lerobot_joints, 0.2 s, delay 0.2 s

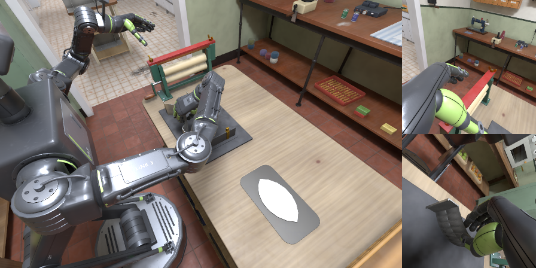R joints 77 3 -76 56 115 -95 -120, 453 74 83, 3 34 -94, -98 21 4, 11, tips 16 37 122, 21 63 124, 4 63 125, -12 65 122, -27 68 109. L joints 47 69 -5 134 52 -96 101, 453 339 349, 65 -36 -67, -59 -79 -16, 96, tips 15 12 123, 21 -106 124, 4 -106 125, -13 -107 122, -28 -104 102. Torso joints 365. Base. Camera 255 -518 691, 26 60 -76, 87 -49 -9
{"right_j1.pos": 77.0, "right_j2.pos": 3.3, "right_j3.pos": -75.8, "right_j4.pos": 56.5, "right_j5.pos": 115.3, "right_j6.pos": -95.2, "right_j7.pos": -119.8, "right_grip.pos": 11, "right_thumb_x.pos": 16.0, "right_thumb_y.pos": 37.2, "right_thumb_z.pos": 122.1, "right_index_x.pos": 21.0, "right_index_y.pos": 62.7, "right_index_z.pos": 124.5, "right_middle_x.pos": 4.1, "right_middle_y.pos": 63.4, "right_middle_z.pos": 124.8, "right_ring_x.pos": -12.4, "right_ring_y.pos": 65.4, "right_ring_z.pos": 121.8, "right_little_x.pos": -27.4, "right_little_y.pos": 67.6, "right_little_z.pos": 109.3, "left_j1.pos": 46.8, "left_j2.pos": 68.6, "left_j3.pos": -5.0, "left_j4.pos": 133.9, "left_j5.pos": 51.6, "left_j6.pos": -96.4, "left_j7.pos": 100.7, "left_grip.pos": 100, "left_thumb_x.pos": 15.0, "left_thumb_y.pos": 12.0, "left_thumb_z.pos": 123.1, "left_index_x.pos": 21.1, "left_index_y.pos": -105.7, "left_index_z.pos": 124.2, "left_middle_x.pos": 4.0, "left_middle_y.pos": -106.2, "left_middle_z.pos": 125.3, "left_ring_x.pos": -12.6, "left_ring_y.pos": -106.9, "left_ring_z.pos": 121.5, "left_little_x.pos": -28.2, "left_little_y.pos": -104.4, "left_little_z.pos": 102.2, "t1.pos": 364.9, "forward.pos": 0.0, "left.pos": 0.0, "turn_left.pos": 0.0}

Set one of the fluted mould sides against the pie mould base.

{"right_j1.pos": 76.5, "right_j2.pos": 3.2, "right_j3.pos": -75.9, "right_j4.pos": 56.3, "right_j5.pos": 114.9, "right_j6.pos": -94.9, "right_j7.pos": -120.2, "right_grip.pos": 23, "right_thumb_x.pos": 14.6, "right_thumb_y.pos": 29.1, "right_thumb_z.pos": 124.7, "right_index_x.pos": 21.0, "right_index_y.pos": 65.0, "right_index_z.pos": 125.5, "right_middle_x.pos": 4.1, "right_middle_y.pos": 65.0, "right_middle_z.pos": 125.7, "right_ring_x.pos": -12.5, "right_ring_y.pos": 65.3, "right_ring_z.pos": 121.8, "right_little_x.pos": -27.3, "right_little_y.pos": 67.4, "right_little_z.pos": 109.3, "left_j1.pos": 46.7, "left_j2.pos": 68.6, "left_j3.pos": -5.0, "left_j4.pos": 134.0, "left_j5.pos": 51.6, "left_j6.pos": -96.4, "left_j7.pos": 100.8, "left_grip.pos": 100, "left_thumb_x.pos": 15.0, "left_thumb_y.pos": 12.0, "left_thumb_z.pos": 123.1, "left_index_x.pos": 21.1, "left_index_y.pos": -105.6, "left_index_z.pos": 124.2, "left_middle_x.pos": 4.0, "left_middle_y.pos": -106.2, "left_middle_z.pos": 125.3, "left_ring_x.pos": -12.6, "left_ring_y.pos": -106.9, "left_ring_z.pos": 121.5, "left_little_x.pos": -28.2, "left_little_y.pos": -104.4, "left_little_z.pos": 102.2, "t1.pos": 364.9, "forward.pos": 0.1, "left.pos": 0.0, "turn_left.pos": 0.0}
